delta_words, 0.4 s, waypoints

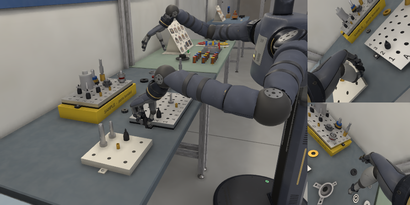R -10 282 1411, 0 100 0, -99 0 12, 96, tips 15 -12 123, 21 106 124, 4 106 125, -13 107 122, -28 104 102. L -47 430 814, 0 100 0, 79 0 -61, 12, tips 15 -34 123, 25 -63 126, 5 -60 124, -10 -43 56, -22 -42 51. Base. Camera 504, -2 40 92, 100 4 0

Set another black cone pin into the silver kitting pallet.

R right 0t500500500i500500500m500500500r500500500l500500500 L right 2 up 2 away 97 tipaway 0 close 12t504478492i497516494m500507497r500500500l501501501 B500500500
